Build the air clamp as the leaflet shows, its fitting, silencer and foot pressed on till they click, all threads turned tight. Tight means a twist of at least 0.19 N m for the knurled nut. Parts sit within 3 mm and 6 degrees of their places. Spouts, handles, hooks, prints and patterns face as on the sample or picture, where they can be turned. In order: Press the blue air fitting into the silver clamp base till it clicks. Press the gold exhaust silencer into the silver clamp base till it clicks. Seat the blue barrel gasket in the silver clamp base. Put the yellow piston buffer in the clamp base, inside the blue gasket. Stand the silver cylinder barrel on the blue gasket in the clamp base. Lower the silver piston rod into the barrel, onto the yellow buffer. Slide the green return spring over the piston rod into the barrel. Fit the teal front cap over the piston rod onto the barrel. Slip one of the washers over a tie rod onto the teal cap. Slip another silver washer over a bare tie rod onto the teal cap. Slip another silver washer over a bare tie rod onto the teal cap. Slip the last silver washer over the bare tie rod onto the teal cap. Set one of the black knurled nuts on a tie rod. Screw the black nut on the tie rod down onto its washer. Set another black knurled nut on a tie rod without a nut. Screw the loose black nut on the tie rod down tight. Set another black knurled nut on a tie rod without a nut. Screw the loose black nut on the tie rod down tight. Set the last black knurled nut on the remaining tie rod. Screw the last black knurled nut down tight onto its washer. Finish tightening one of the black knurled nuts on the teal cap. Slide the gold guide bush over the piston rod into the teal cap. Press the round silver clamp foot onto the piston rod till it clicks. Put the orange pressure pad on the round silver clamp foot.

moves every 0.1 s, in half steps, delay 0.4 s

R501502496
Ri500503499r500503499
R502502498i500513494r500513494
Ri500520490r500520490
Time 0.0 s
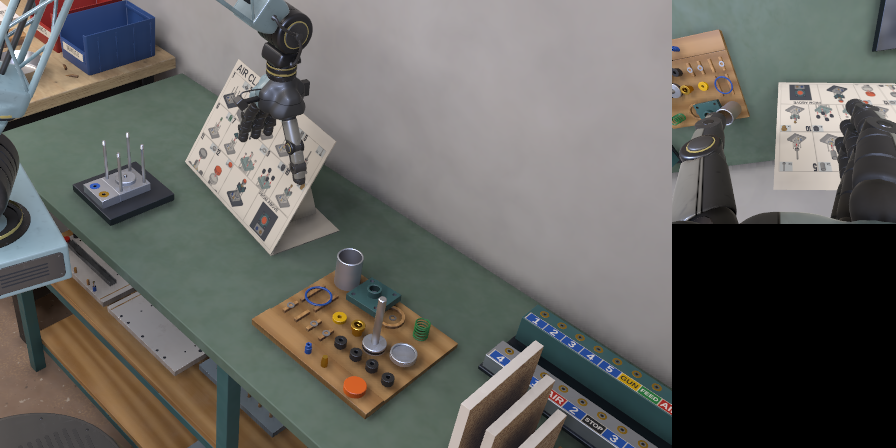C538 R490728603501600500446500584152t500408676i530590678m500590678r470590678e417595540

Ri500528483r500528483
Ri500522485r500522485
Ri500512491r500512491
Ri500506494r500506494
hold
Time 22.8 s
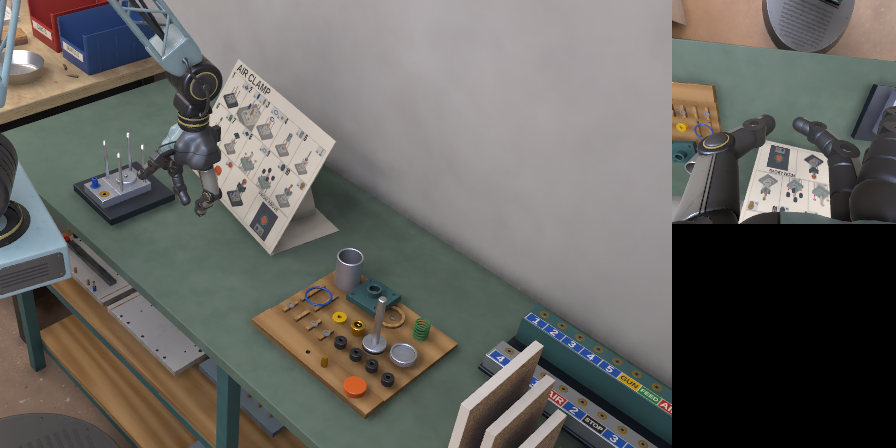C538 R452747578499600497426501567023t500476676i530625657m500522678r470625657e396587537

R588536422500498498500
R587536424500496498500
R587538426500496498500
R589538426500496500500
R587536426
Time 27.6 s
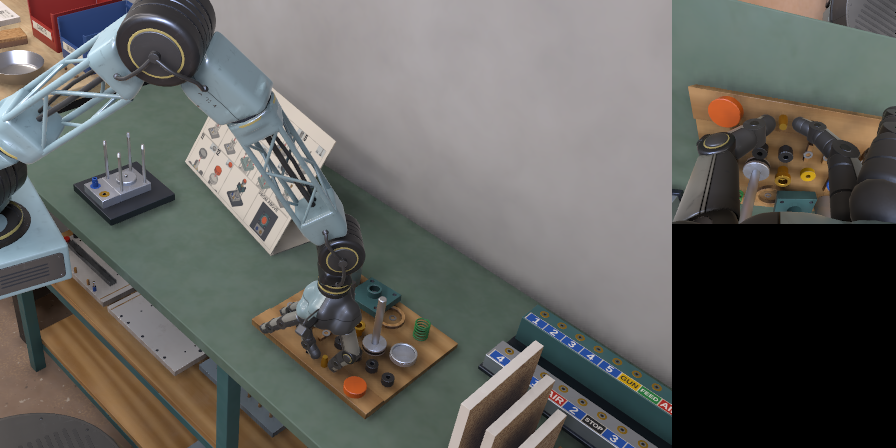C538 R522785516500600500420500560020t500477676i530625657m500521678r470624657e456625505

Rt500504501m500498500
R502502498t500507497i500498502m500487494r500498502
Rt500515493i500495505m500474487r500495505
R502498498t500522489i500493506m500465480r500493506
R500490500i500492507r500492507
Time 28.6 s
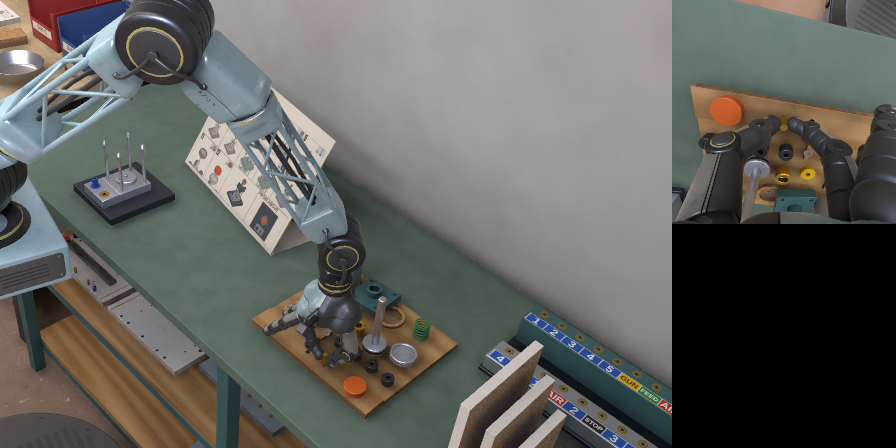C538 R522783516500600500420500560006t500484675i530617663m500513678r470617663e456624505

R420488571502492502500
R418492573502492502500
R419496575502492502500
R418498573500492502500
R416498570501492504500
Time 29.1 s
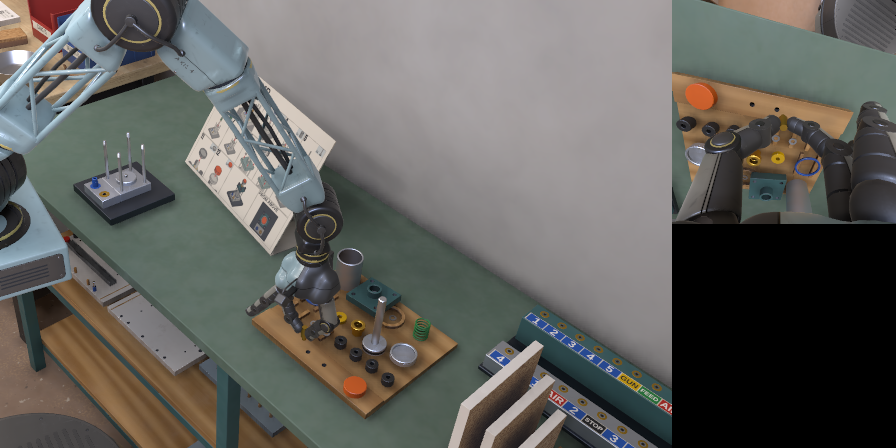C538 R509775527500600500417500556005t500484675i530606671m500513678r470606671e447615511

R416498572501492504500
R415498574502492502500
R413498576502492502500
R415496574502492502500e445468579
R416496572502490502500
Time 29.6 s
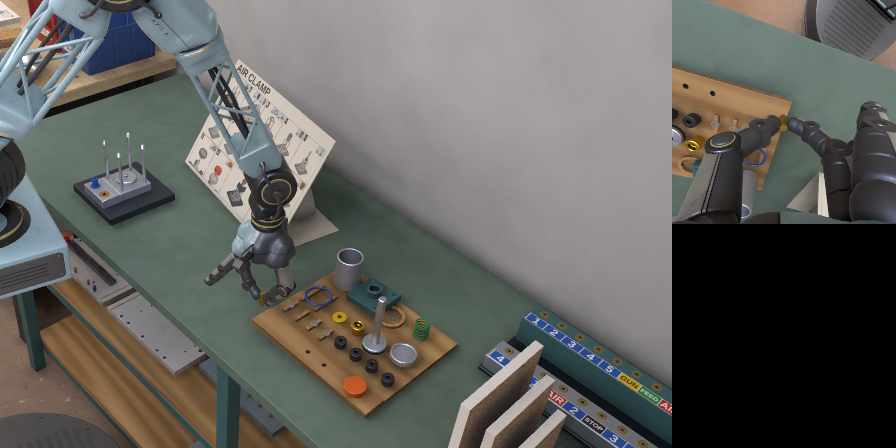C538 R487773546499600500414499550005t500484675i530606671m500513678r470606671e438606521

R415496574502490502500
R415496574502492502500
R415496574502492502500
R416496572501492504500
R414496572501490504500
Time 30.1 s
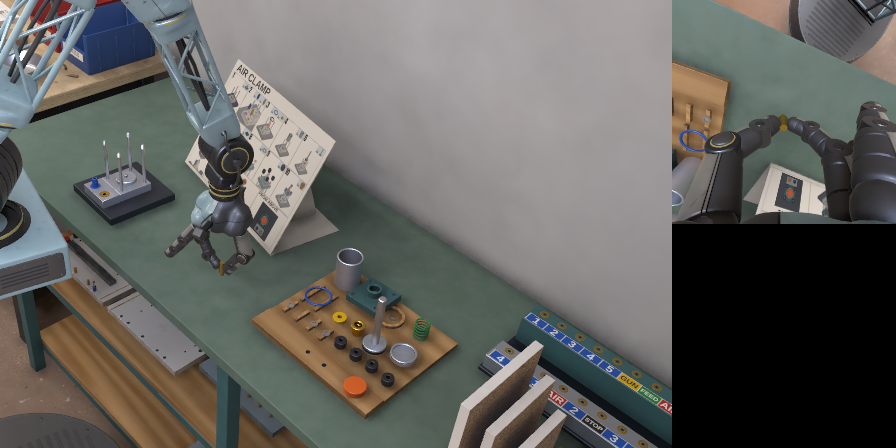C538 R465772566499600500410499544005t500484675i530606671m500513678r470606671e428600533

R415496574502490502500
R415498574502492502500
R415498574502492502500
R418496573502492502500
R418494573502492502500
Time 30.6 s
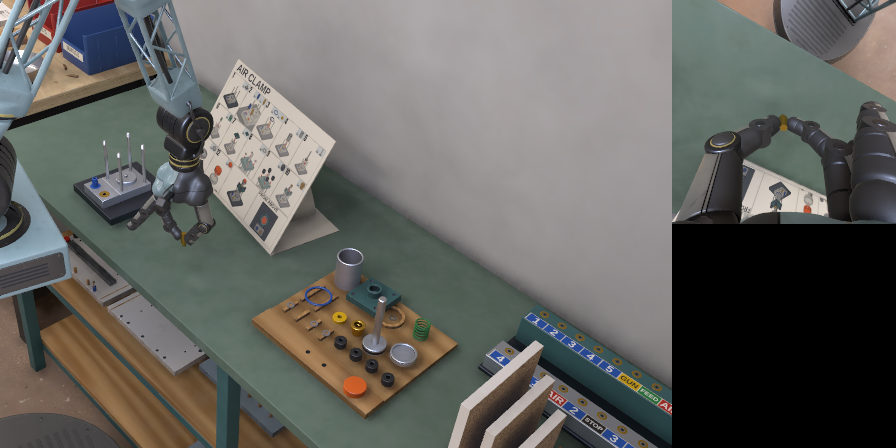C538 R442771585497600500407498537005t500484675i530606671m500513678r470606671e418596545

R418496573502492502500
R418498573502490502500
R420500571501490504500
R423502568503492505500
R427504565504494503500e462514576
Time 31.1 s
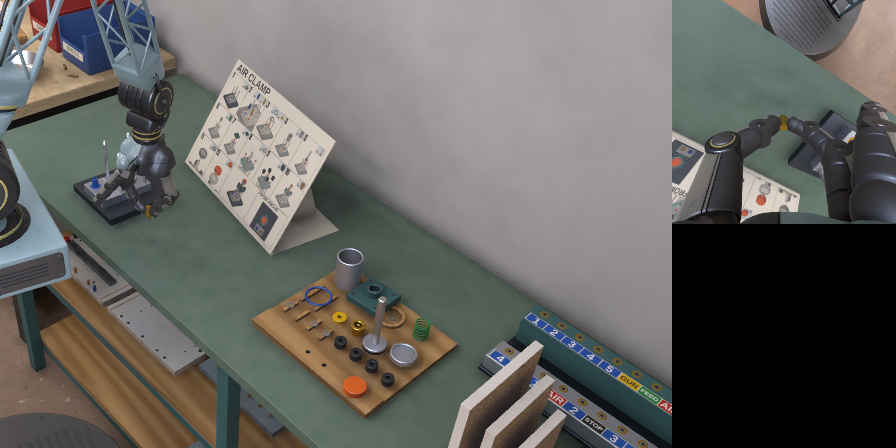C538 R420769604497600500405497530005t500484675i530606671m500513678r470606671e409594556

R433508558502494502500
R440514551502494502500
R459520539502494502500
R479522520
R494516507
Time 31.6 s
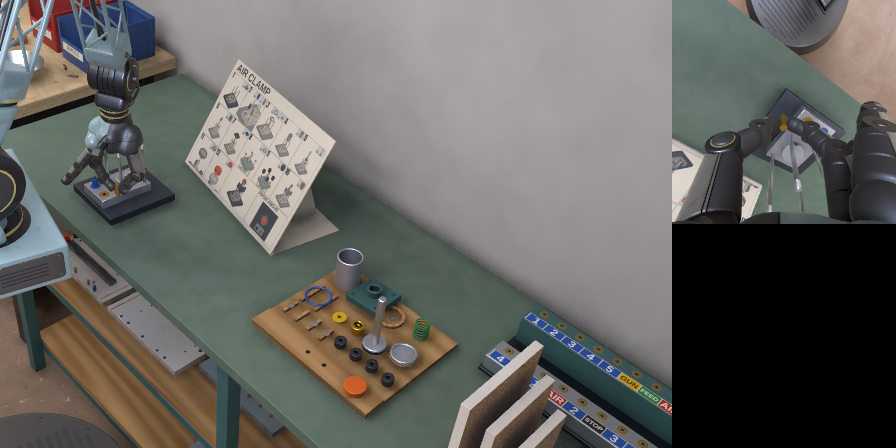C538 R400770622496600501403496523005t500484675i530606671m500513678r470606671e401595567

R502510498
hold
hold
R502500498
hold
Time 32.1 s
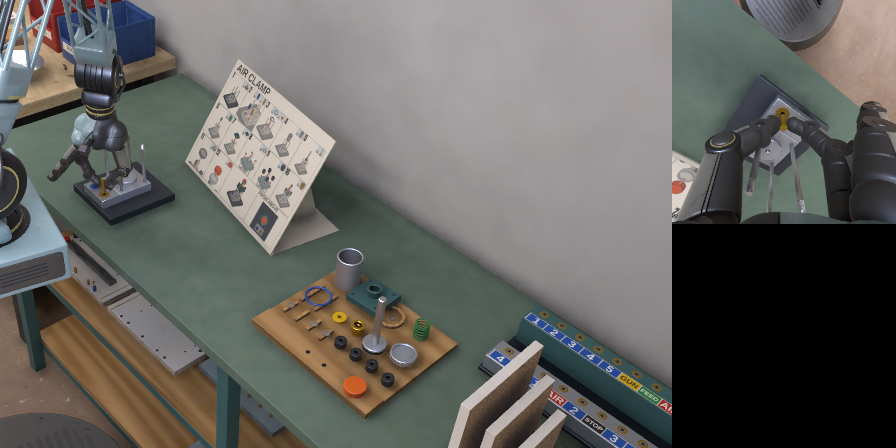C538 R392774629495600501402495520005t500484675i530606671m500513678r470606671e399598577

hold
hold
R504498499
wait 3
R500504498499500496500
R500508500499500494500
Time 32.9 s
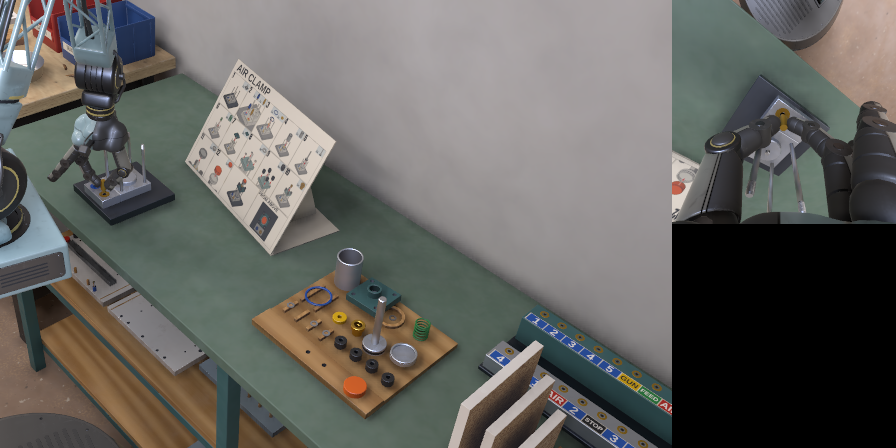C538 R392774629495600501402495520005t500484675i530606671m500513678r470606671e399598577

R498512500499500494500
R500512500499500496500
R503512496
R502512498
hold
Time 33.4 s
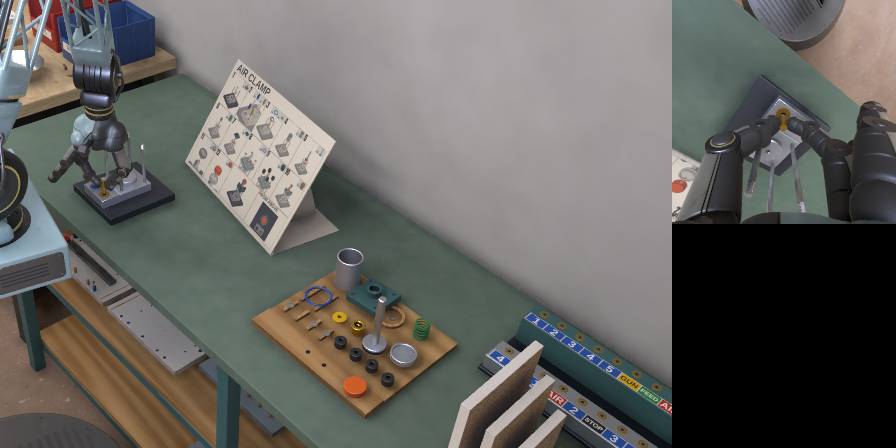C538 R391774629497600501402497520005t500484675i530606671m500513678r470606671e397598579

hold
R502500498500500500500
hold
hold
R502508498t500528485i500502499m500458474r500502499
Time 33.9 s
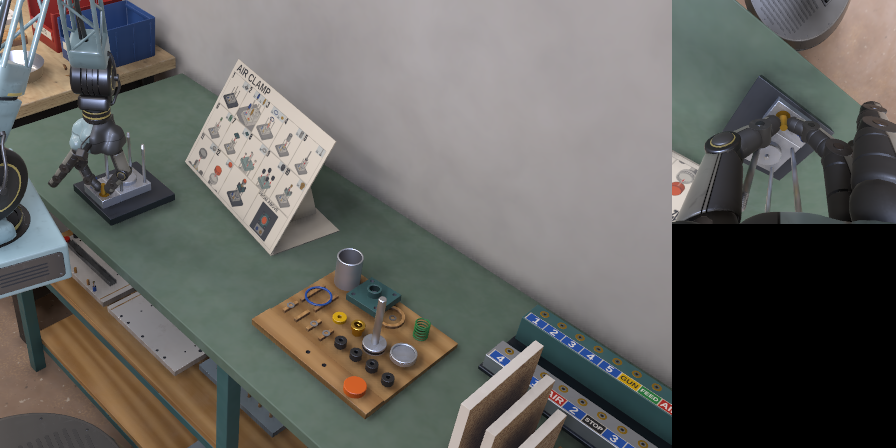C538 R391777630500600500402500521005t500484675i530606671m500513678r470606671e395599583

R502514498t500529484m500456472
R502518498t500530483m500456471
R502522498t500529484m500455471
R502526498
R502528500
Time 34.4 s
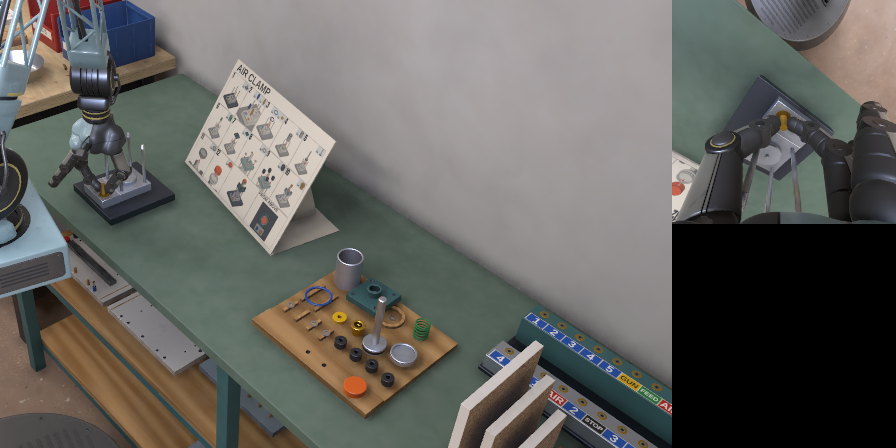C538 R391777629500600500402500521005t500484675i530606671m500513678r470606671e395599583

R502530500
R502526500
R502520500
R502512500
R502506498
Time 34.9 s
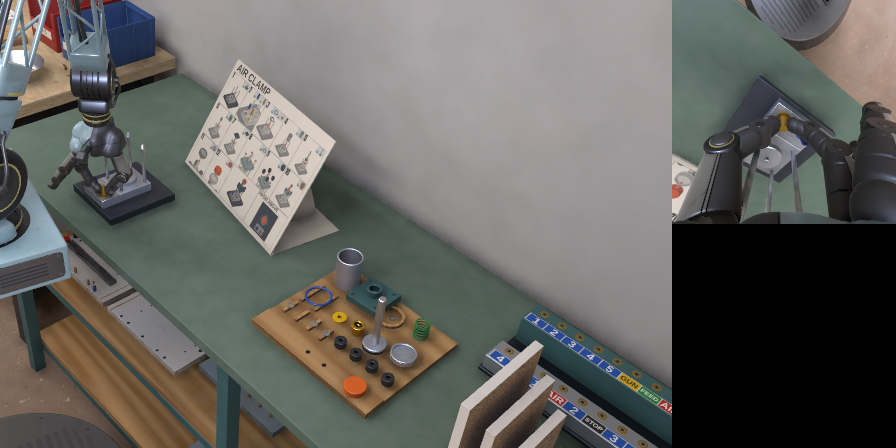C538 R391779629500600500402500520005t500484674i530608670m500512676r470608670e395600585

R502502498
hold
hold
R502500500
R502498500
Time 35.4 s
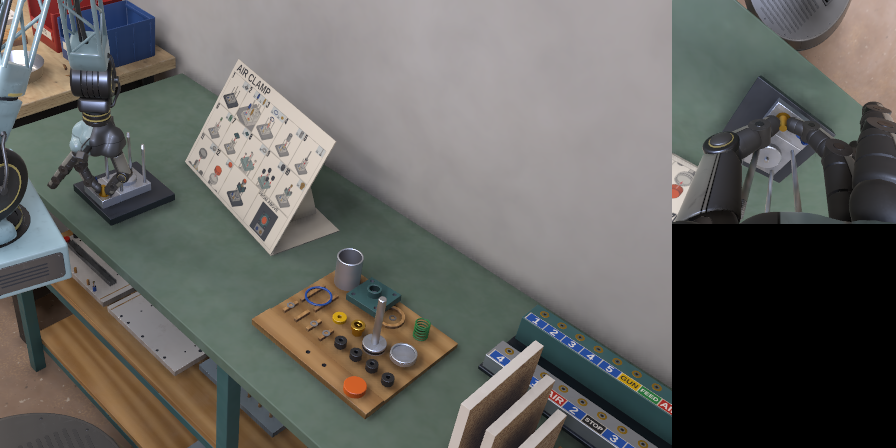C538 R391778629500600500402500521005t500484674i530608670m500512677r470608670e395600584

hold
R502496498
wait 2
R502500498t500523489m500465480
R502502498t500508497m500487495
Rt500499500m500500501
R502500498m500501500
hold
R504498499t500500499m500500499
R504492499t500498499m500502499
R502486498t500497499m500503499
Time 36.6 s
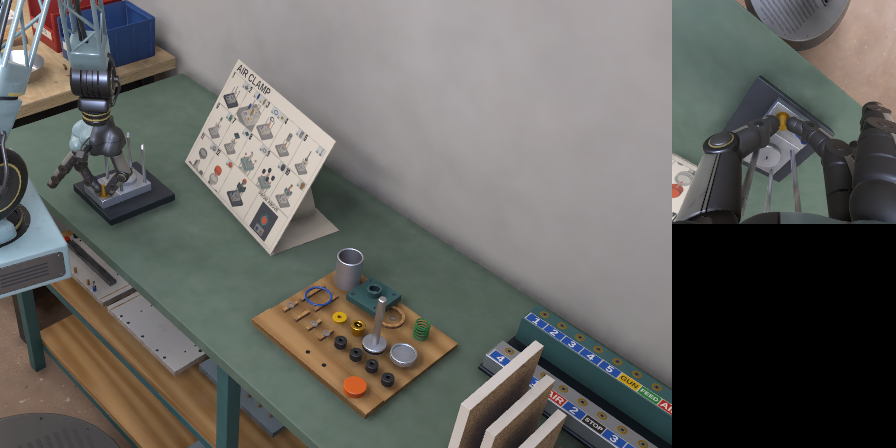C538 R391778629500600500402500521007t500482675i530608670m500513678r470608670e395600584

R502486498t500497500
R502488498t500498501i500507495m500505501r500507495
R504494499i500512491r500512491
Ri500512491r500512491
Ri500510492r500510492
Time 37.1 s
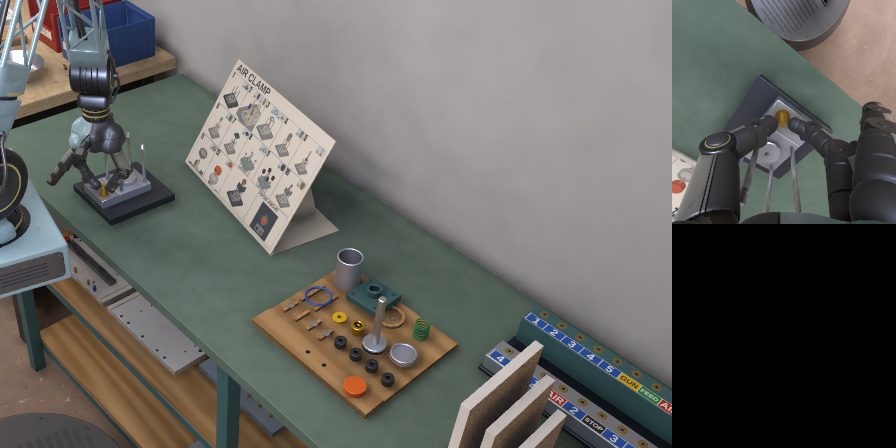C538 R391776630500600500402500520013t500479674i530608670m500516677r470608670e394599582

Rm500501500
Ri500504496m500501500r500504496
Rt500496502m500505501
Rt500479507i500502498m500521506r500502498
Rt500460507m500545506
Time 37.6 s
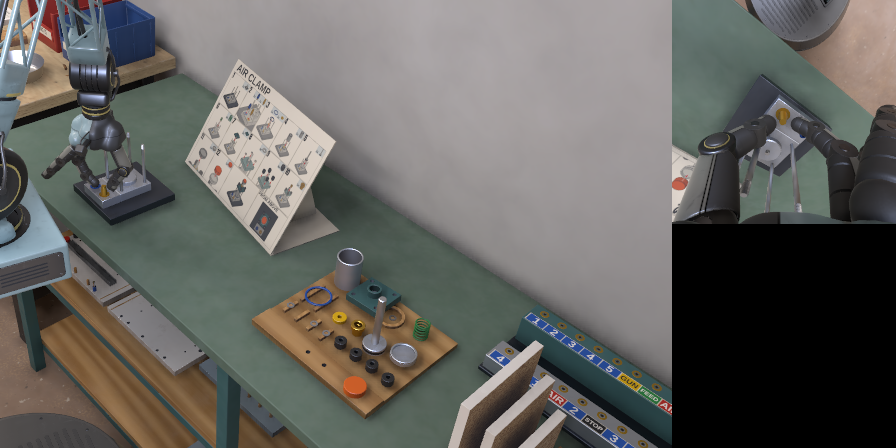C538 R391775630500600500402500521019t500477675i530621660m500520678r470621660e394598580

Rt500443501m500558500
Rt500448495m500550494
hold
Rt500481494
hold
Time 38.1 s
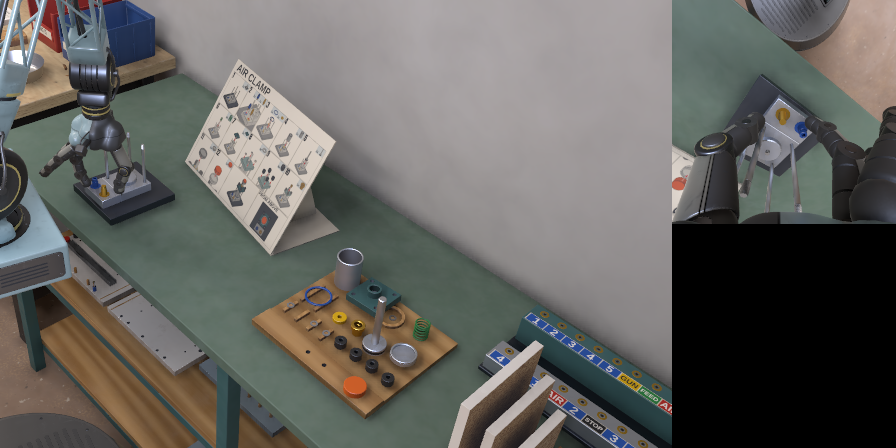C538 R391775630500600500402500521074t500453683i530625657m500550685r470625657e394598580

Rt500495499
R502492498t500501499m500496500
R502478498t500506500m500493500
R505456497t500510500m500490500
R509432494t500510499m500490500
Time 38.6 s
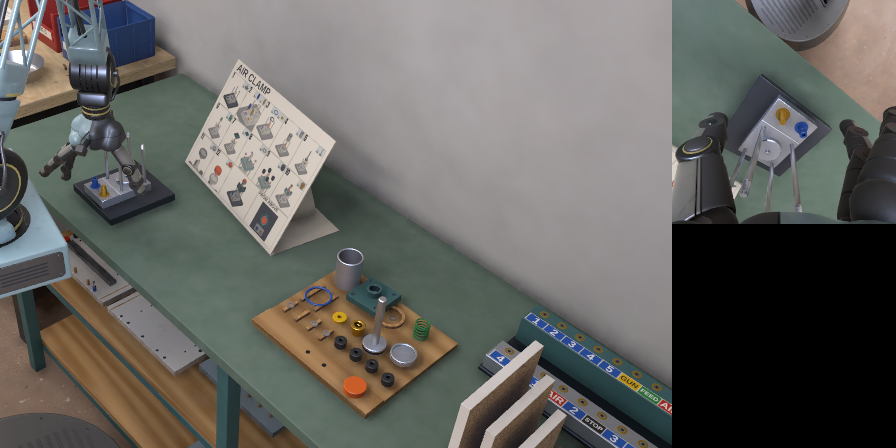C538 R391775630500600500402500521152t500409676i530625657m500590678r470625657e394598580

R518418490500502500500t500509499m500490500
R530412484t500508499m500490500
R548422475500502502500t500507500m500489500
R566436467500504502500t500507500m500489500
R583458456500506502500t500507500m500489500
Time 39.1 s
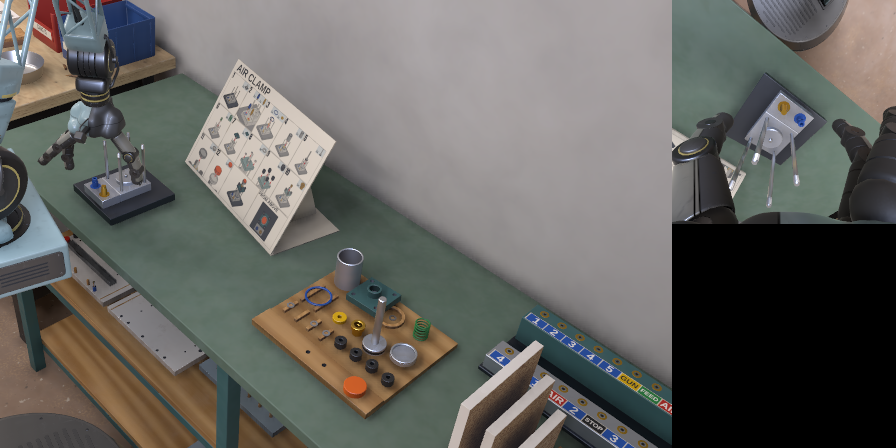C538 R392764629500600500402500521135t500419676i530625657m500577678r470625657e392594571

R594478450498506500500t500507500m500489500
R599500447498506500500t500508500m500488500
R601514447498506500500t500508500m500488500
R601524445500506500500t500509500m500488497
R601530445500506500500t500509500m500489492
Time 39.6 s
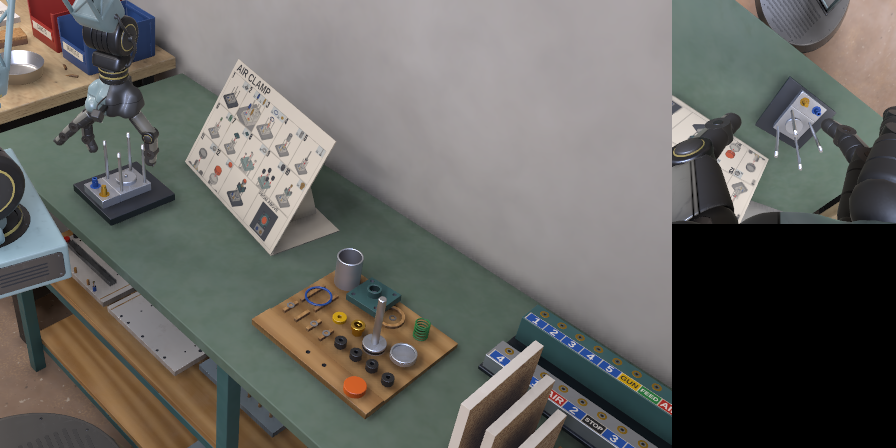C538 R406748622500600501403500524108t500430676i530625657m500561678r470625657e384587551

R601532445500506500500t500509500m500489488
R601534447498506500500t500509500m500495493e553520529
R599534447498506498500t500509500m500497495e551520529
R599532447498506498500t500509496e552520525
R601532447500506498500t500510491
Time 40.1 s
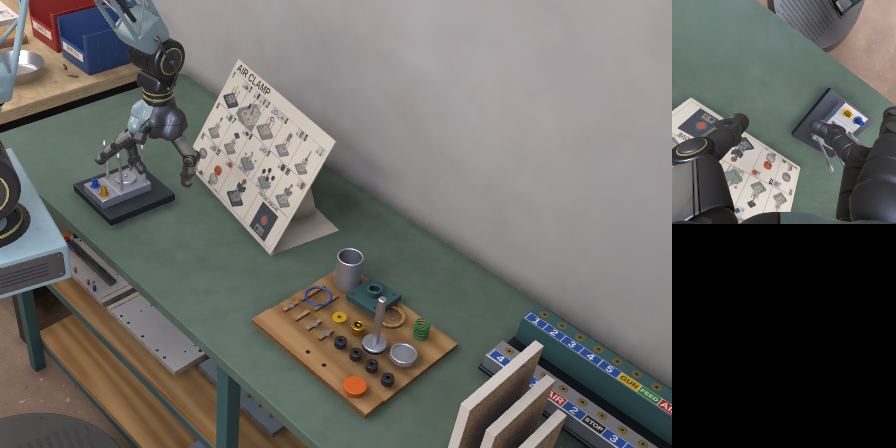C538 R431752608499600501404499529078t500440676i530625657m500542673r470625657e393588549

R601534447t500510489m500501500
R599534447500506500500t500508500i500497502m500491497r500497502
R599532447498506498500t500499500i500501500m500501499r500501500
R599532447498506498500t500501495i500501499r500501499
R599532447500506498500t500506496i500499501m500494498r500499501
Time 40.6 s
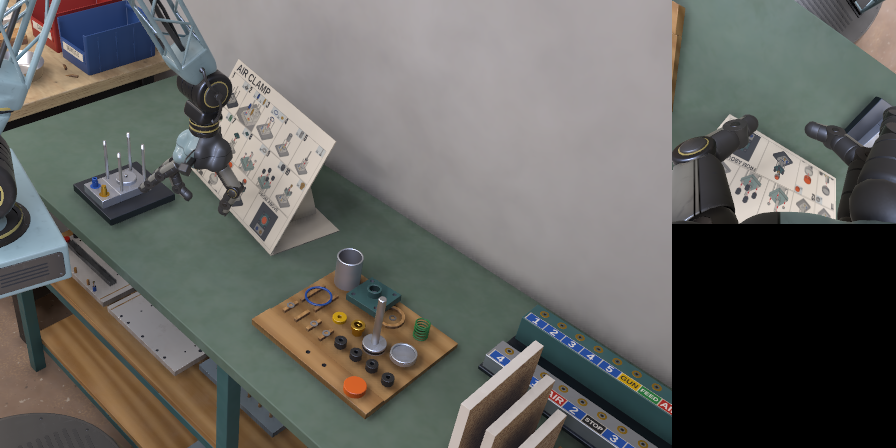C538 R456760595499600500406499534059t500455671i530625657m500537666r470625657e410593550

R598534449500506500500t500500497i500501500m500502501r500501500
R598534449500506500500t500499498
R596532450498506498500t500498498
R592530450e538528516
R589530453500504498500m500501500e536528516
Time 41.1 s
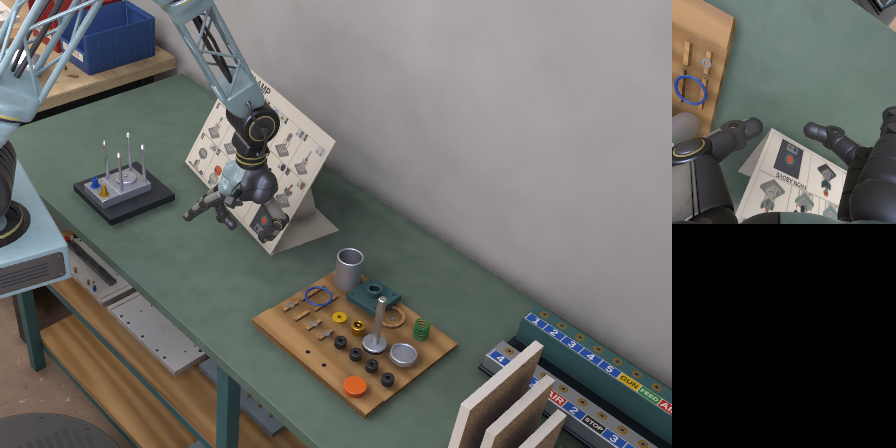C538 R481767582499600501408499538048t500462665i530624658m500533664r470624658e428601546

R587532453500506498500e534530511
R580530457
R569528463500504500500
R552522474
R537520481498502498500
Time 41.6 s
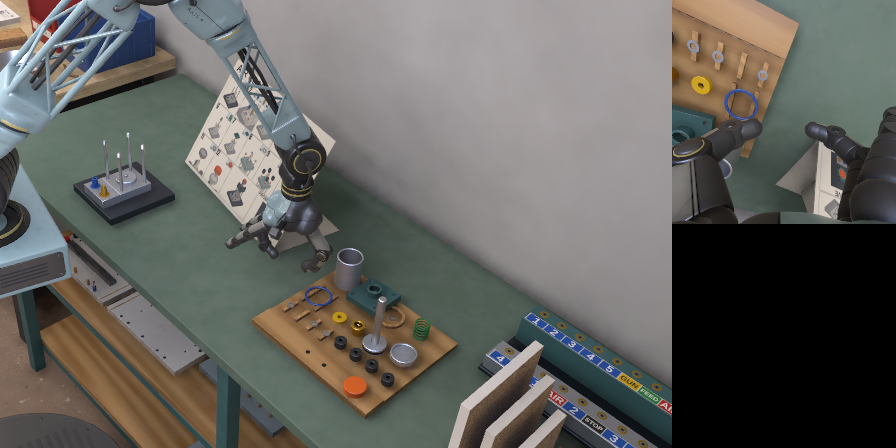C538 R504775570499600500409499542054t500460664i530625657m500538666r470625657e444611541

R519514490498502498500
hold
R502504498
hold
hold
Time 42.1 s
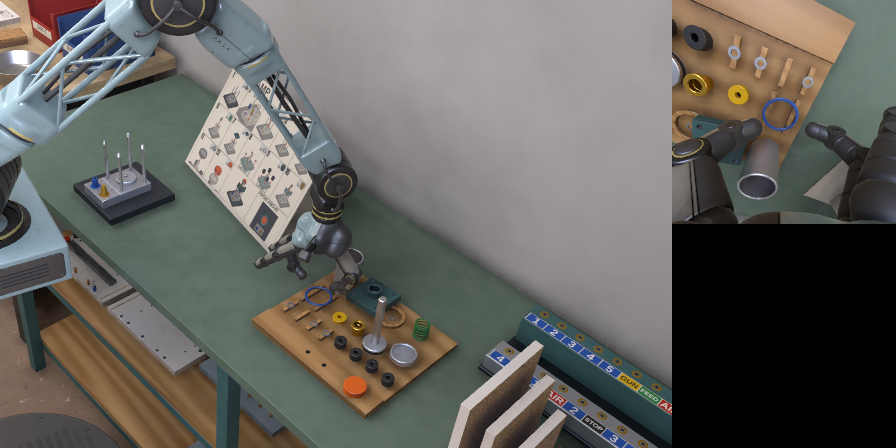C538 R518780563500600500411500545054t500460663i530625657m500538666r470625657e454620536

R502502498
hold
R502508498
R502518498
R504530501
R504538501
R504536501
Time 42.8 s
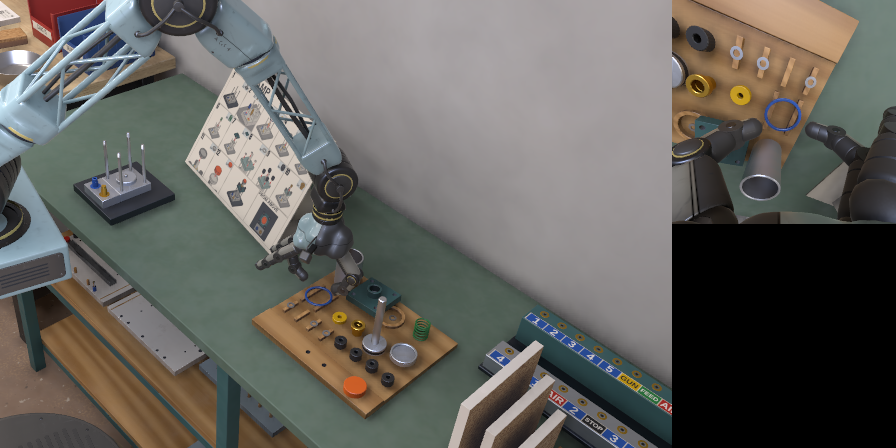C538 R518780562500600500411500545054t500460663i530625657m500538666r470625657e455620537

R502528498
R502518498
hold
hold
hold
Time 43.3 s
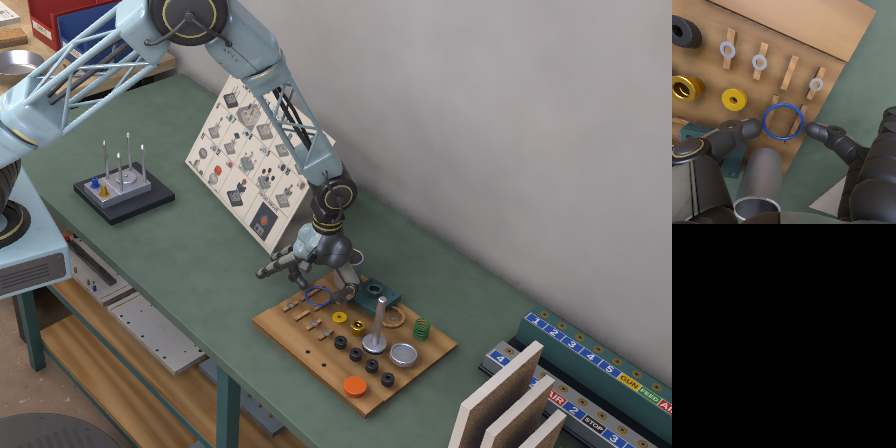C538 R518787563500600500411500545054t500460663i530625657m500538666r470625657e459624537

hold
hold
R500506498
hold
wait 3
Rt500503499i500499501m500496499r500499501
